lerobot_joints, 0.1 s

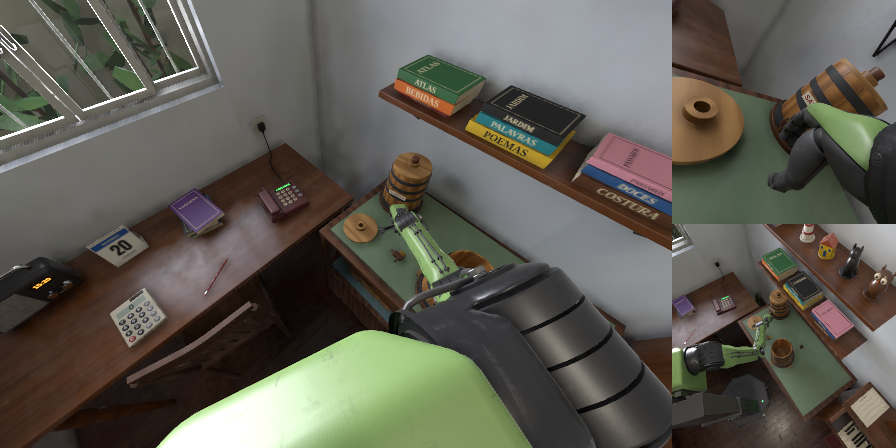R joints 7 27 61 -31 27, 492 -463 866, 5 -19 -98, 91 -40 12, 56, tips 15 11 124, 23 82 125, 6 82 125, -10 40 66. Torso joints 921. Base. Camera 114 -29 1663, 50 -22 -84, -41 -91 0
{"j1.pos": 6.6, "j2.pos": 26.9, "j3.pos": 60.5, "j4.pos": -30.6, "j5.pos": 27.3, "grip.pos": 58, "thumb_x.pos": 15.1, "thumb_y.pos": 11.1, "thumb_z.pos": 124.0, "index_x.pos": 23.3, "index_y.pos": 82.0, "index_z.pos": 125.4, "middle_x.pos": 6.1, "middle_y.pos": 82.1, "middle_z.pos": 125.0, "ring_x.pos": -9.9, "ring_y.pos": 39.8, "ring_z.pos": 65.6, "t1.pos": 921.2, "forward.pos": 0.0, "left.pos": 0.0, "turn_left.pos": 0.0}

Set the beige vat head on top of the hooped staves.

{"j1.pos": 10.4, "j2.pos": 22.5, "j3.pos": 59.7, "j4.pos": -33.7, "j5.pos": 27.3, "grip.pos": 58, "thumb_x.pos": 15.1, "thumb_y.pos": 11.2, "thumb_z.pos": 124.1, "index_x.pos": 23.3, "index_y.pos": 82.2, "index_z.pos": 125.4, "middle_x.pos": 6.1, "middle_y.pos": 82.0, "middle_z.pos": 124.9, "ring_x.pos": -9.9, "ring_y.pos": 39.8, "ring_z.pos": 65.7, "t1.pos": 921.2, "forward.pos": 0.1, "left.pos": 0.0, "turn_left.pos": 0.0}
